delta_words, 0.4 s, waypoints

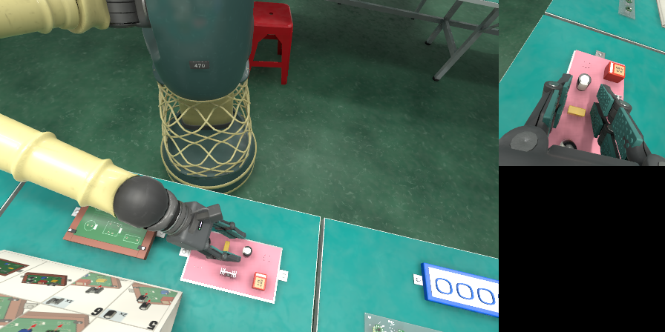R 5 590 129, 67 73 -14, -21 1 -98, 40. Camera 1429, 7 87 49, 100 -8 0

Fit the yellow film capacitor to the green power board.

R left 1 down 14 tipaway 0 close 40
